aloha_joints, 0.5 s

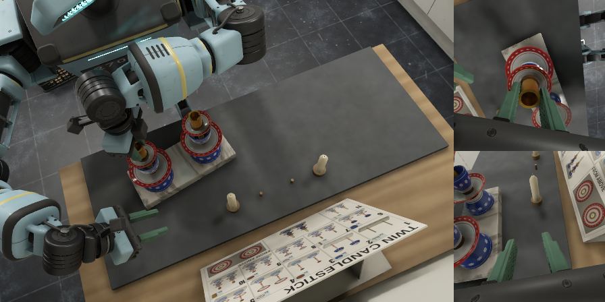R joints 119 29 -81 68 -51 73 -66, 613 -62 131, -13 75 -65, 98 17 0, 39. L joints 142 6 -85 86 -71 98 -35, 460 -39 210, 1 0 -100, -89 46 -1, 28. Torso joints 338. Base. Camera 886 70 916, -43 9 -90, 37 92 -8
[2.472, 0.103, -1.484, 1.499, -1.242, 1.713, -0.618, 0.26, 2.069, 0.499, -1.412, 1.181, -0.889, 1.267, -1.159, 0.35, 0.338, 0.000, 0.000, 0.000]

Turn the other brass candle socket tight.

[2.391, 0.091, -1.387, 1.495, -1.320, 1.795, -1.799, 0.01, 2.066, 0.498, -1.413, 1.179, -0.889, 1.266, -1.161, 0.35, 0.339, 0.000, 0.000, 0.000]
